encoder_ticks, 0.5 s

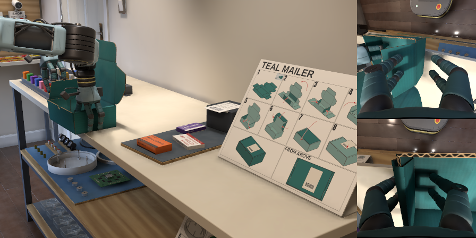R joints 80 8 -102 82 -99 79 158, 440 16 839, 1 -6 -100, -14 99 -6, 51, tips 18 -34 131, 19 33 131, -19 34 131, -19 -33 131. L joints 41 83 -50 121 -80 68 130, 392 251 937, 6 -43 -90, -12 89 -44, 55, tips 18 36 131, 19 -35 131, -19 -36 131, -19 36 131. Torso joints 703. Base. Camera 19 -1390 1275, 46 85 -28, 88 -48 -1
2963,2141,884,2982,920,2941,3848,51,18,-34,131,19,33,131,-19,34,131,-19,-33,131,2514,2993,1483,3430,1143,2819,3529,55,18,36,131,19,-35,131,-19,-36,131,-19,36,131,703,0,0,2048

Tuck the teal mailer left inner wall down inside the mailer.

2957,2121,871,2958,913,2946,3852,66,18,-34,131,19,48,132,-19,42,132,-19,-34,130,2548,2941,1373,3406,1135,2724,3517,59,18,37,131,19,-39,131,-19,-36,131,-19,36,131,700,0,0,2048
